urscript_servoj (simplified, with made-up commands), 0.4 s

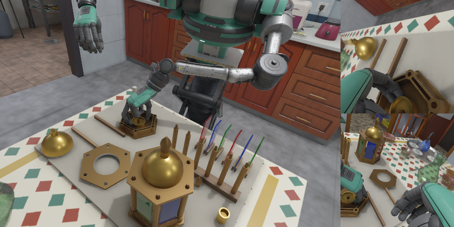R joints 41 100 -34 117 118 -46 -10, 453 -311 246, -2 27 -96, 89 44 10, 30, tips 15 24 124, 21 69 126, 4 69 125, -12 70 122, -28 72 109. L joints 69 12 -83 87 36 -61 31, 508 -115 37, 10 12 -99, -69 72 2, 47, tips 15 -15 125, 24 -77 125, 6 -77 125, -10 -43 56, -22 -42 51. Torso joints 228. Base. Camera 1015 194 515, -75 -28 -60, -41 91 10
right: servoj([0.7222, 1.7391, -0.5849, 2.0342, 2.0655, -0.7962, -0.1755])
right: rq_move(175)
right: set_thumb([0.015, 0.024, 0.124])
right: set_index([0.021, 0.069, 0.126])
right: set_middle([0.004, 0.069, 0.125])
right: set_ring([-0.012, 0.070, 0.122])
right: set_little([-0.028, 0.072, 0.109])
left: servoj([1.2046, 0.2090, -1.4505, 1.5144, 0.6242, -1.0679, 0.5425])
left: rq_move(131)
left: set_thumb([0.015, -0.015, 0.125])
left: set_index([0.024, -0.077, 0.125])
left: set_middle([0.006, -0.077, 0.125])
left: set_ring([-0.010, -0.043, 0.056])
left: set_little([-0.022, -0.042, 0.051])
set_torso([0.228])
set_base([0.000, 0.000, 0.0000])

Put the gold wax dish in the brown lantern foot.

right: rq_move(176)
right: set_thumb([0.015, 0.025, 0.124])
right: set_ring([-0.012, 0.071, 0.122])
left: servoj([1.2044, 0.2081, -1.4506, 1.5123, 0.6243, -1.0669, 0.5417])
left: rq_move(112)
left: set_thumb([0.015, -0.012, 0.124])
left: set_index([0.024, -0.080, 0.125])
left: set_middle([0.006, -0.080, 0.125])
left: set_little([-0.021, -0.041, 0.051])
set_base([0.000, 0.000, 0.0001])
